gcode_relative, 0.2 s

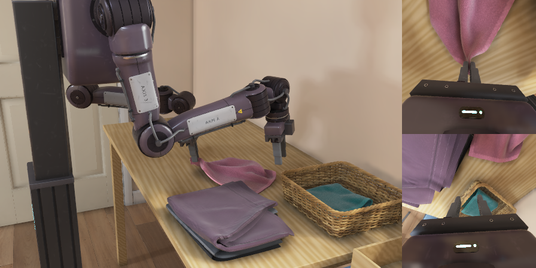R 513 -218 162, 18 0 -98, 73 67 13, 39. L 377 96 62, 21 0 -98, -63 -77 -14, 5. Base. Camera -163 -1161 623, 39 86 -33, 91 -41 1

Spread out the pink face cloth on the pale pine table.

T1 G91 G1 X0.6 Y-1.3 Z-0.6
T2 G91 G1 X0.5 Y-1.2 Z-0.1 A0.0 B0.0 C0.0 S0.0
